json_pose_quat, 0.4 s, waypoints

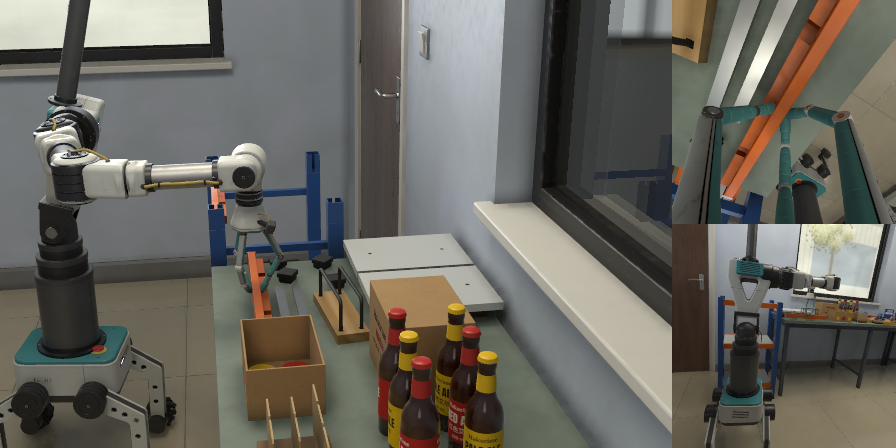R 593 -531 801, 0 0 -100, -99 -14 0, 9, tips 0 -19 198, 4 5 195, -5 5 195. Base. Camera 780 -2382 1620, 0 94 -34, 100 0 -1
{"arm": {"position": [0.593, -0.531, 0.801], "rotation": [0.002, 0.754, -0.657, -0.001], "gripper": 0.009, "thumb": [0.000, -0.019, 0.198], "index": [0.004, 0.005, 0.195], "middle": [-0.005, 0.005, 0.195]}, "base": [0.000, 0.000, 0.000]}

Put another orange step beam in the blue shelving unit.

{"arm": {"position": [0.606, -0.485, 0.938], "rotation": [-0.002, 0.833, -0.554, 0.002], "gripper": 0.041, "thumb": [0.000, 0.023, 0.178], "index": [-0.014, -0.026, 0.178], "middle": [0.012, -0.025, 0.179]}}
